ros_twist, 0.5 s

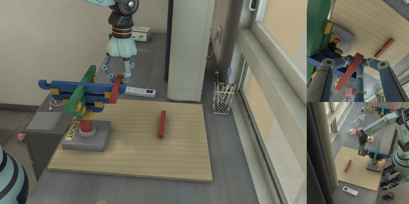R 387 110 1030, -6 -3 -100, 94 -34 -5, 15, tips 0 -21 146, 7 10 142, -7 10 142. Base. Camera 253 -696 1466, 25 80 -54, 96 -28 3

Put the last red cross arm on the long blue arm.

twist: {linear: {x: 0.001, y: 0.000, z: 0.035}, angular: {x: 0.00, y: 0.00, z: 0.00}}
gripper: {position: 0.035}
thumb: {thumb_x: 0.000, thumb_y: -0.009, thumb_z: 0.003}
index: {index_x: 0.027, index_y: 0.006, index_z: 0.010}
middle: {middle_x: -0.027, middle_y: 0.006, middle_z: 0.009}
cmd_vel: {linear: {x: 0.000, y: 0.000}, angular: {z: 0.000}}
